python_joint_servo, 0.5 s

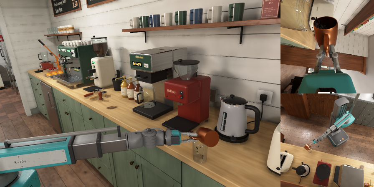R joints 79 90 90 -85 -10 160, 184 -842 158, 2 -100 -2, 26 -1 96, 10. Torso joints 562. Camera -547 -693 627, 94 9 -33, 7 -99 -7
arm.servo_j([1.373, 0.090, 0.090, -1.482, -0.180, 2.788])
arm.gripper.move(0.010)
torso.move(0.562)

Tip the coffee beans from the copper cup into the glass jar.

arm.servo_j([1.358, 0.090, 0.090, -1.625, -0.196, 2.745])
arm.gripper.move(0.000)
